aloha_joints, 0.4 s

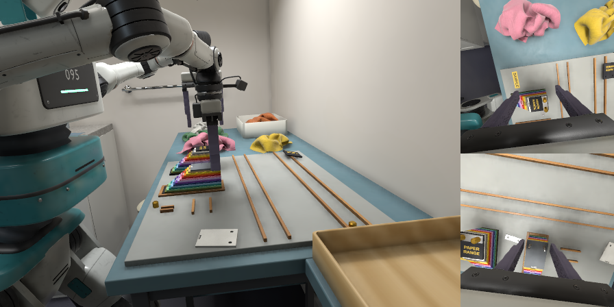R joints 104 -12 -101 71 -72 82 -107, 411 133 84, 0 1 -100, 12 -99 -1, 68. L joints 130 75 -114 116 -75 99 136, 369 360 158, 0 0 -100, 99 11 0, 96. Torso joints 284. Base. Camera 479 -587 294, -3 97 -26, 100 2 -7
[2.262, 1.305, -1.988, 2.019, -1.301, 1.727, 2.377, 0.75, 1.814, -0.205, -1.756, 1.233, -1.259, 1.428, -1.865, 0.53, 0.284, 0.000, 0.000, 0.000]

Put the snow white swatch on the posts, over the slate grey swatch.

[2.263, 1.305, -1.987, 2.020, -1.301, 1.728, 2.377, 0.75, 1.845, -0.201, -1.728, 1.225, -1.239, 1.462, -1.871, 0.53, 0.284, 0.000, 0.000, 0.000]
